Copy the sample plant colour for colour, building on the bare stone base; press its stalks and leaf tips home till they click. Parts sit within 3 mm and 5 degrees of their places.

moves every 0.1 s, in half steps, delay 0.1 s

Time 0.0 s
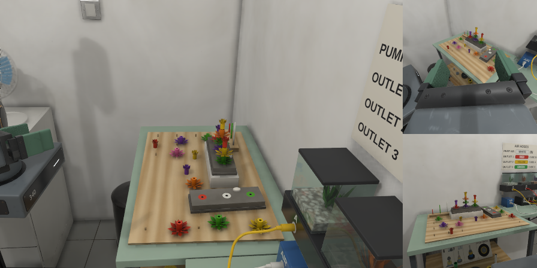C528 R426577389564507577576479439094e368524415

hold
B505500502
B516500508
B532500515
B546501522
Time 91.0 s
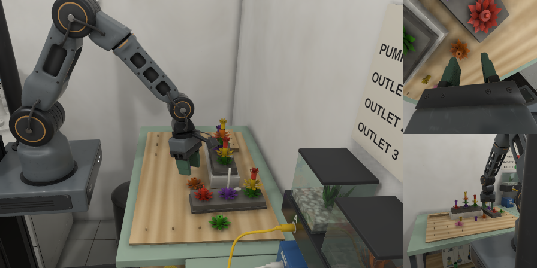C528 R498636453516598489453498412044e430527450

R479518601495506487500
R481522581498502489500
R484524559500498493500
R490516529
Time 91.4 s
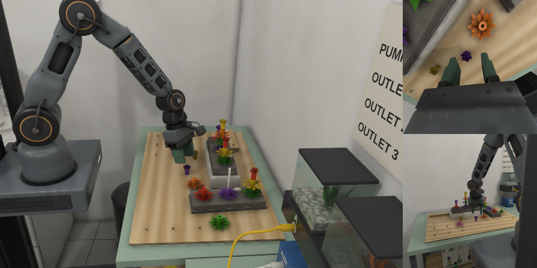C528 R494640472525596486452499412044e429527459

hold
R500500500500500500500
hold
hold
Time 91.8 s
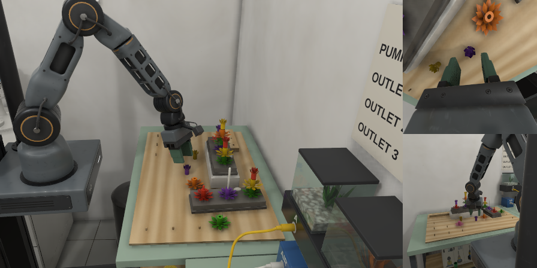C528 R493641475526596486452500412044e429528461

hold
R515518491500500500492
R527534484
R524542486
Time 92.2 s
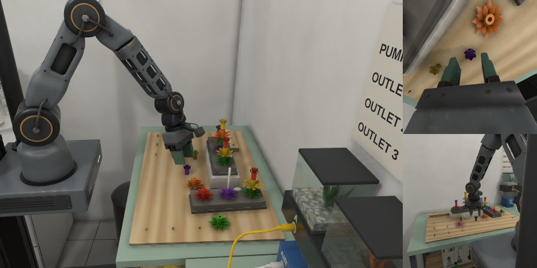C528 R495643474526596486452500412044e431529462

R509536495
R500522500
hold
hold
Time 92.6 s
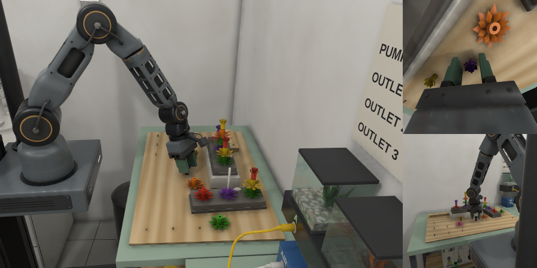C528 R497650472526596486452500412036e437533463

R500498500500500500464
hold
hold
hold
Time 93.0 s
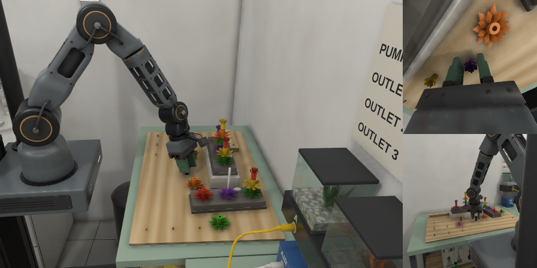C528 R497649472526596486452500412026e437533463

hold
hold
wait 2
R500484500
R500468496
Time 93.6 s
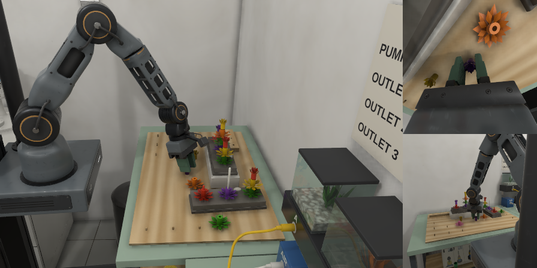C528 R497649472526596486452500412023e437533463

R506454478
R513446455500498500500
R519448435500494500500
R523452421500490500500
